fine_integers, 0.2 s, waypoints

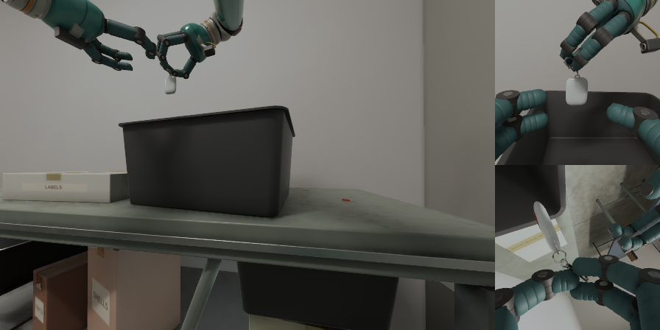R 657 -178 368, 41 65 -64, -55 74 39, 0, tips 0 -7 130, 12 4 131, -12 0 129. L 608 -122 340, 47 -88 1, -88 -47 -1, 53, tips 0 36 134, 12 -35 134, -12 -35 135. Camera 170 -59 101, 76 -65 1, -65 -76 0
65727,-17811,36791,-5582,23288,7842,0,0,-724,13009,1152,392,13118,-1151,30,12922,60794,-12153,33980,15508,-9371,15769,5341,0,3565,13357,1151,-3487,13428,-1152,-3486,13469

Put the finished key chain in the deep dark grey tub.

65732,-17818,36790,-5582,23289,7843,35,0,-238,12721,1151,-197,12810,-1152,-126,12841,60805,-12181,33952,15510,-9373,15766,5365,0,3625,13297,1152,-3450,13440,-1152,-3542,13499
